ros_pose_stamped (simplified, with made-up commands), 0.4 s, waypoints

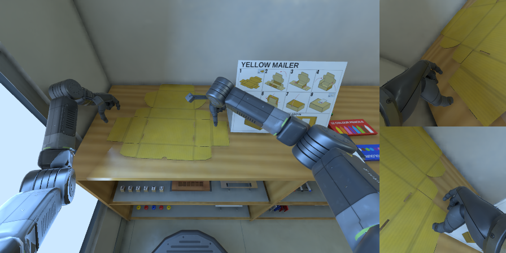R 595 -113 55, -9 -13 -99, 100 -5 -8, 48, tips 15 4 124, 15 90 126, 6 44 75, -10 40 66, -21 39 60. L 621 357 49, 0 -1 -100, -94 34 0, 49, tips 15 -3 124, 15 -91 125, 6 -43 75, -10 -40 66, -21 -39 60. Base. Head 0 47. Camera 89 1 570, 66 0 -75, 0 -100 0
right_pose: {position: {x: 0.5947, y: -0.1125, z: 0.0550}, orientation: {x: 0.722, y: 0.687, z: -0.078, w: 0.019}}
right_gripper: {position: 0.0480}
right_thumb: {thumb_x: 0.0152, thumb_y: 0.0038, thumb_z: 0.1241}
right_index: {index_x: 0.0149, index_y: 0.0900, index_z: 0.1256}
right_middle: {middle_x: 0.0064, middle_y: 0.0435, middle_z: 0.0746}
right_ring: {ring_x: -0.0099, ring_y: 0.0405, ring_z: 0.0662}
right_little: {little_x: -0.0214, little_y: 0.0392, little_z: 0.0597}
left_pose: {position: {x: 0.6209, y: 0.3574, z: 0.0486}, orientation: {x: 0.572, y: -0.820, z: 0.004, w: 0.001}}
left_gripper: {position: 0.0489}
left_thumb: {thumb_x: 0.0152, thumb_y: -0.0030, thumb_z: 0.1243}
left_index: {index_x: 0.0149, index_y: -0.0906, index_z: 0.1251}
left_middle: {middle_x: 0.0064, middle_y: -0.0433, middle_z: 0.0746}
left_ring: {ring_x: -0.0098, ring_y: -0.0398, ring_z: 0.0662}
left_little: {little_x: -0.0214, little_y: -0.0392, little_z: 0.0598}
base: {forward: 0.0000, left: 0.0000, turn_left: 0.000}
head: {pan: 0.000, tilt: 0.820}

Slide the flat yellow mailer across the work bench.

right_pose: {position: {x: 0.5943, y: -0.1120, z: 0.0351}, orientation: {x: 0.722, y: 0.687, z: -0.078, w: 0.018}}
right_gripper: {position: 0.0483}
right_thumb: {thumb_x: 0.0152, thumb_y: 0.0036, thumb_z: 0.1241}
right_index: {index_x: 0.0150, index_y: 0.0900, index_z: 0.1257}
right_middle: {middle_x: 0.0064, middle_y: 0.0441, middle_z: 0.0744}
right_ring: {ring_x: -0.0099, ring_y: 0.0406, ring_z: 0.0666}
right_little: {little_x: -0.0211, little_y: 0.0392, little_z: 0.0603}
left_pose: {position: {x: 0.6197, y: 0.3579, z: 0.0284}, orientation: {x: 0.572, y: -0.820, z: 0.004, w: 0.002}}
left_gripper: {position: 0.0488}
left_thumb: {thumb_x: 0.0151, thumb_y: -0.0036, thumb_z: 0.1239}
left_index: {index_x: 0.0147, index_y: -0.0901, index_z: 0.1248}
left_middle: {middle_x: 0.0064, middle_y: -0.0432, middle_z: 0.0746}
left_ring: {ring_x: -0.0099, ring_y: -0.0397, ring_z: 0.0656}
left_little: {little_x: -0.0211, little_y: -0.0398, little_z: 0.0595}
base: {forward: -0.0001, left: 0.0001, turn_left: 0.000}
